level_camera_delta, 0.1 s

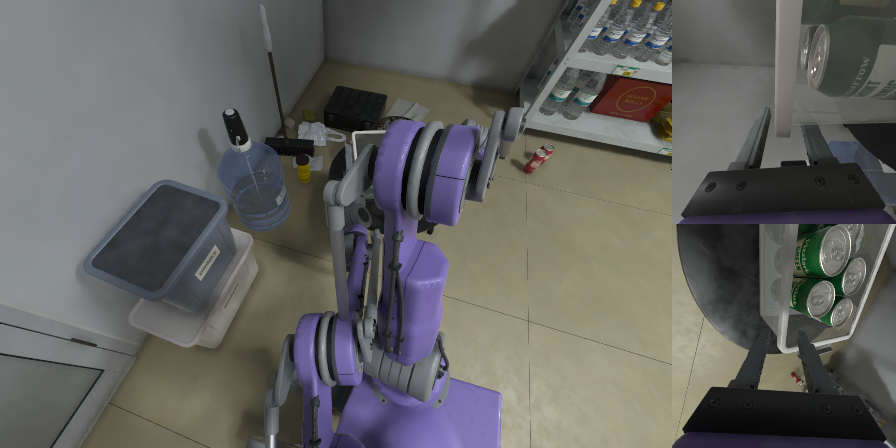R 284 644 592, -2 88 47, -3 -47 88, 40. L 40 656 658, -4 0 100, 14 99 0, 40. Camera 1270, 0 85 53, 100 0 0

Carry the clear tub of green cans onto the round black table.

R508467493 L470499496500500500500
